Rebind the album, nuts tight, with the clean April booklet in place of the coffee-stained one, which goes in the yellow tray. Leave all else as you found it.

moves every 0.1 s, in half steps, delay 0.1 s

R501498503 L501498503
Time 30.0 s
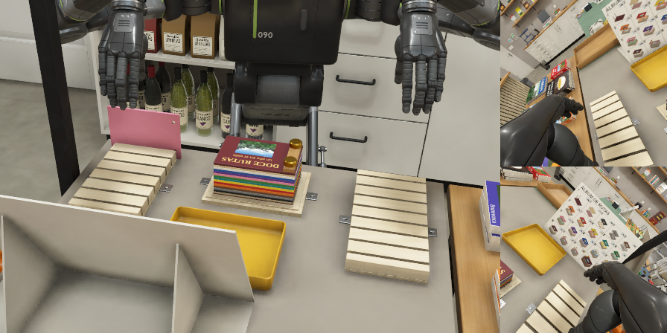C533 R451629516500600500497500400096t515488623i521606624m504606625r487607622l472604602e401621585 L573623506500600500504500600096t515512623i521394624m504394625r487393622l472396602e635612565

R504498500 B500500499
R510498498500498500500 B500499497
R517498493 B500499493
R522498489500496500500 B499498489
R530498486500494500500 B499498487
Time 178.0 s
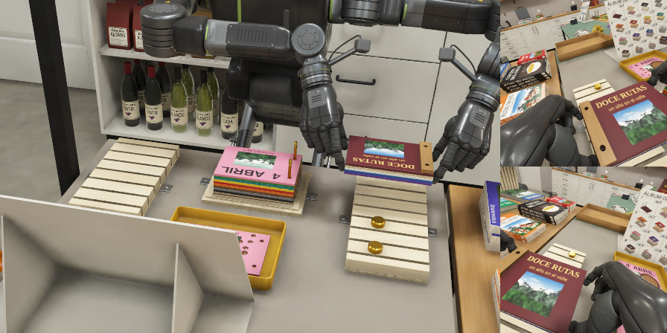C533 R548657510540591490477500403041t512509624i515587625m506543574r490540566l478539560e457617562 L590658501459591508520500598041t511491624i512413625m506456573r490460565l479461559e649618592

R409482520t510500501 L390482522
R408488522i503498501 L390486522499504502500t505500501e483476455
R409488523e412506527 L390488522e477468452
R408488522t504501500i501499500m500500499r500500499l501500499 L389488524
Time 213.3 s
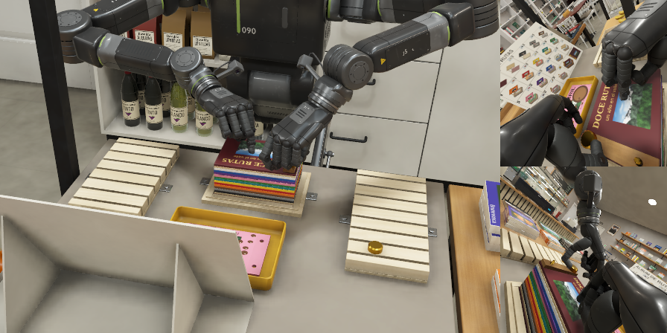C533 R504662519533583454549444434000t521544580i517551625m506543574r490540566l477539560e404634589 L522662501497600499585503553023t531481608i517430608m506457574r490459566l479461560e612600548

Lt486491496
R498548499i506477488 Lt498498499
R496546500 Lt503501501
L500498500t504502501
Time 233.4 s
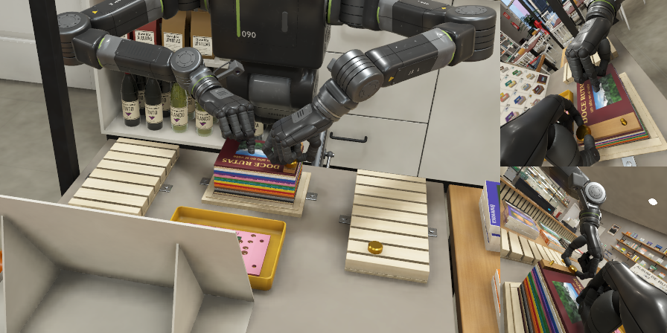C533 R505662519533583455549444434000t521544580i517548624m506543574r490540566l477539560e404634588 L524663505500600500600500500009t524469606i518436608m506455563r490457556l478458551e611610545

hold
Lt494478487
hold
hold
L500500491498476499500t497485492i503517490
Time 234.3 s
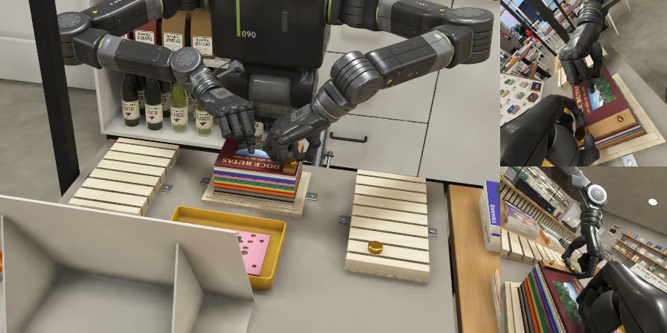C533 R505662519533583454549444434000t521544580i517548625m506543574r490540566l477539560e404634588 L524663505500600500600500497008t525469606i519437608m506455563r490457556l478458551e610610545

L501498494501434498500t499503500i499498499
L502498496500420500500t497507500i499493499m500501503r500501502l500501501
Ri504479489 L501498498499420502500t496508501m500501507r500504504l500500503e511448519
L500500500499422502500t494504500m500502507r500501505l500501503
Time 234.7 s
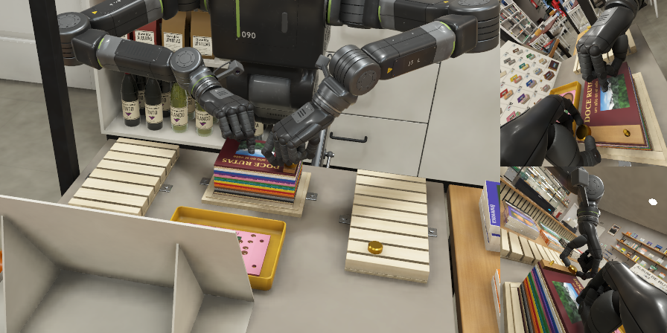C533 R505662519533583455549444434000t521544580i517548625m506543574r490540566l477539560e404634588 L524663504501600500594499534014t524473606i517433608m506455564r490457556l478458551e614605548

L497500501500422500500t495500500i500499500m500500506r500501503l501502506e493476501
L498500499500440500500i500501500m500500504r499499505
L500498496499468502500t498499500m500500503l500500503
L500496496m500500502l500500502
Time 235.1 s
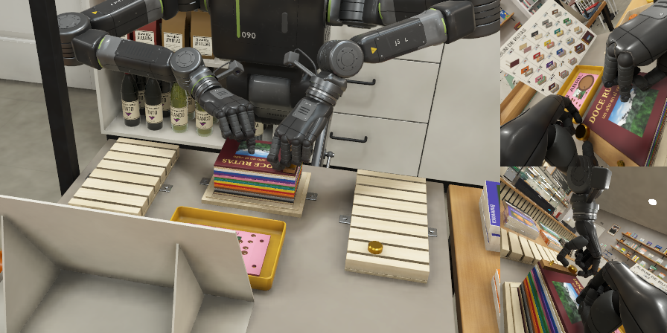C533 R505662519533583455549444434000t521544580i517548625m506543574r490540566l477539560e404634588 L525663505501600500567499575019t518477607i517429608m506456572r490459562l479460557e613599549

Lr500500502
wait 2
Lr500501501
L498504499501500498500
L496506498t500497500i500503500
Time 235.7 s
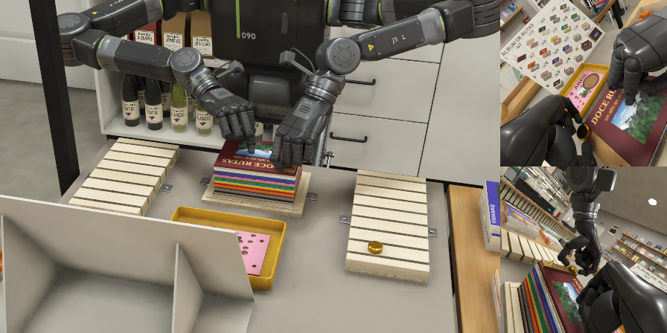C533 R505662519533583455549444434000t521544580i517548625m506543574r490540566l477539560e404634588 L525662504500600500563500577018t517476607i517429608m506456574r490459565l478461559e613599549

L496506498503500499500t501495500i501505500
hold
Li500505500
Lt499503500i500505500
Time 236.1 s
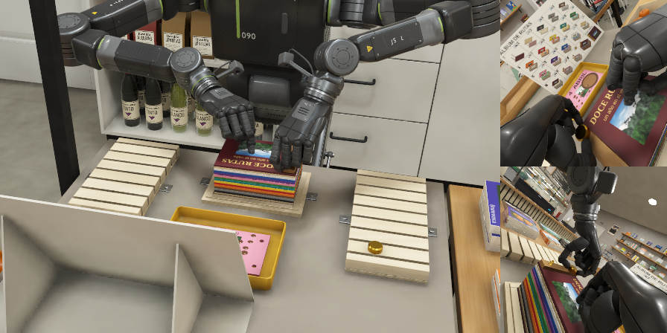C533 R505662519533583454549444434000t521544580i517548625m506543574r490540566l477539560e404634588 L524663504500600501563499577013t517473607i518434608m506456574r490460566l478461559e612599549

Lt500502500i500501500
Ri505479490 Lt501491496i502508496m500500499r500500499l501500499
Lt502480491i504517490m500500497r500500497l501500497
Lt503475487i505523485
Lm500500497r500500497
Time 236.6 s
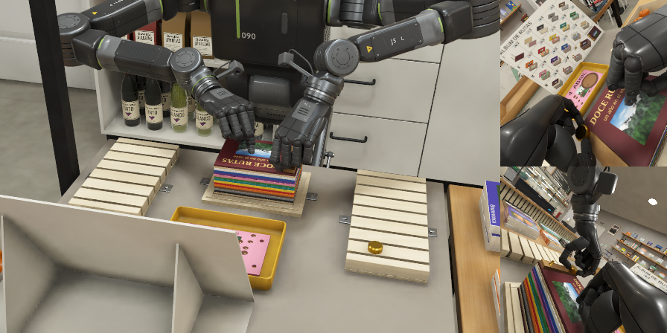C533 R505662519533583455549444434000t521544580i517547624m506543574r490540566l477539560e404634588 L524663504500600501563499577010t518472606i522437607m506456573r490460565l479460558e612599549

Ri505480490 Lt504475487i498523485m500500497r500500497l501500498
Li503524484m500500497l501499498
Lm500500497r500500497l500500498
Ri504481490 Li505525482m500500497l500500498
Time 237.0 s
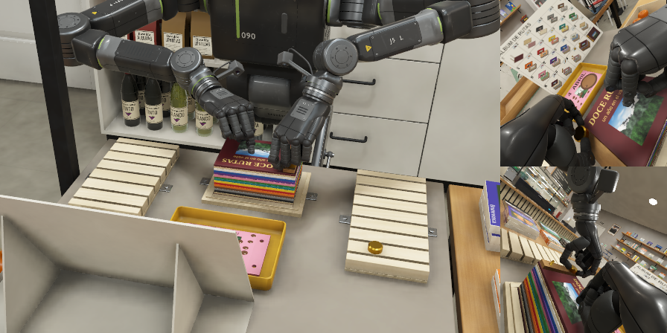C533 R505662519533583455549444434000t521544580i517547624m506543574r490540566l477539560e404634587 L524663505500600501564499577009t517471607i518436608m506456569r490460561l479460555e612599549

Lm500500497r500499497l500500498
hold
L503502495500510500500m500499497r500499498l500499498
Ri505479489 L503502495500534500500
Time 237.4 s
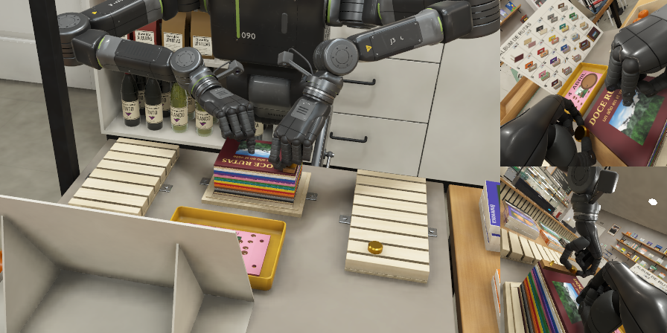C533 R505662519533583455549444434000t521544580i517548625m506543574r490540566l477539560e404634588 L524663505500600501564499577009t518471607i518436608m506456565r490459558l479460553e612599549

L503502495500554500500
Ri505478489 L503502495500562500500r500499499l500499499
L501502494500564500500
L501502494500564500500
